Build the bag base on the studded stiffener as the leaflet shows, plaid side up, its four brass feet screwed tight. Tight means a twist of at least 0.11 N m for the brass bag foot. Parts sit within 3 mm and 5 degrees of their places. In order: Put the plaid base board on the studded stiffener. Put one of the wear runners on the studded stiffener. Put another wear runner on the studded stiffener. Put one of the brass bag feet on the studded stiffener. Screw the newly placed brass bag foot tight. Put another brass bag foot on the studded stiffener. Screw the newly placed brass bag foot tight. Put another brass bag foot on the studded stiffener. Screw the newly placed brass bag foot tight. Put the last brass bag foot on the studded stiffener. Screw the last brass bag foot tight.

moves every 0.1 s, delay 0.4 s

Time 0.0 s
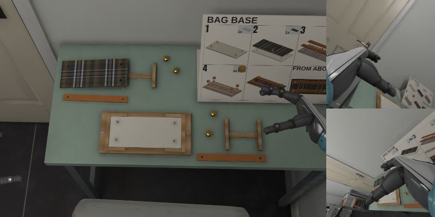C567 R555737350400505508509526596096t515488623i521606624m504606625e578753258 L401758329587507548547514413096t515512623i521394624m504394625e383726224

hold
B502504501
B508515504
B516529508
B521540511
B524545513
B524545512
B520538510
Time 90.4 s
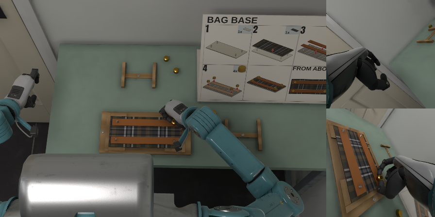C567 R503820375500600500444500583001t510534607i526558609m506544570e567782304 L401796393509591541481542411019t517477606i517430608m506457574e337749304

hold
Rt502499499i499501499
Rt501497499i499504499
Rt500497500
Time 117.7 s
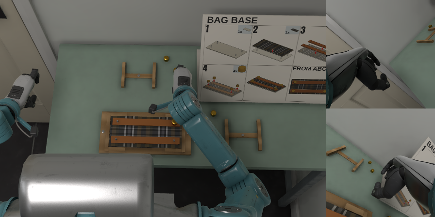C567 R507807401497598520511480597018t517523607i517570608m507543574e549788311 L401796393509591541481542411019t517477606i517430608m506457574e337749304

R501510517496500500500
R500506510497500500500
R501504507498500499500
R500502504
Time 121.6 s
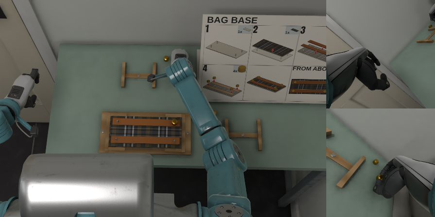C567 R506826422500600500512500599004t519532606i518560607m507543571e534778331 L401796393509591541481542411019t517477606i517430608m506457574e337749304

R497466497m500500497
R493469493502497500500e508497501
R488478488505491501500
R483487482508486501500m500501498
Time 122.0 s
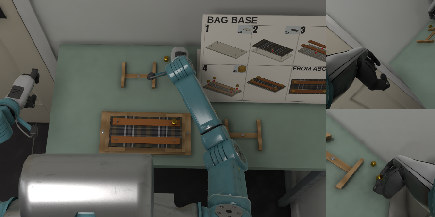C567 R506821422500600501512499599004t518532606i518560608m507543567e534778331 L401796393509591541481542411019t517477606i517430608m506457574e337749304

R480492479509484501500
R479494478509484500500
R479494478509485500500
R479494477509485501500
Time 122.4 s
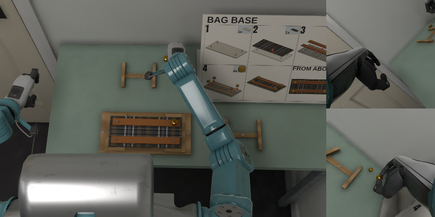C567 R502810418499600506503494600004t518532606i518560608m507543564e538777331 L401796393509591541481542411019t517477606i517430608m506457574e337748304

R480496477509485501500
R480498478509485501500
R479500479508484501500
R479501479504484500500
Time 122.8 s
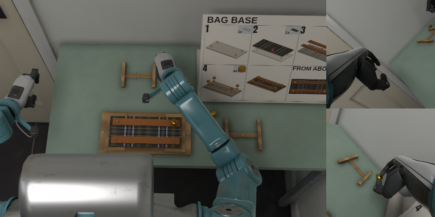C567 R493807410496598520480480596004t518532606i518560608m507544563e543783323 L401796393509591541481542411019t517477606i517430608m506457574e337749304

R479502479498485497500
R479504480494485495500
R478506481492485494500
R478507481491484495500
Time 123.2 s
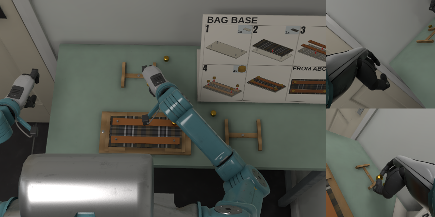C567 R484806400490595530459469586004t518532606i518560608m507544563e548786316 L401796393509591541481542411019t517477606i517430608m506457574e337749304

R478508481491484495500
R479509480492485495500
R478510480492485495500
R480509483493486495500
